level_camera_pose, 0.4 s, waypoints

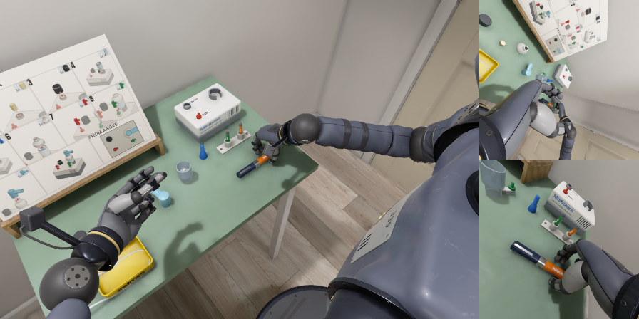R 84 768 600, 0 100 0, -64 0 77, 37, tips 15 22 125, 23 73 126, 6 73 125, -10 40 66, -21 39 59. L -153 496 336, 68 -14 72, 45 -69 -56, 52, tips 15 -13 124, 24 -80 125, 7 -80 125, -9 -40 66, -21 -39 60. Base. Camera 786, 1 80 60, 100 -1 0
R521692400500600500436500577037t500500500i500500500m500500500r500500500l500500500 L462624334568486572545431444052t500500500i500500500m500500500r500500500l500500500 B500500500

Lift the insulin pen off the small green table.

R521694400500600500436500577038t500499500 Ll501500500
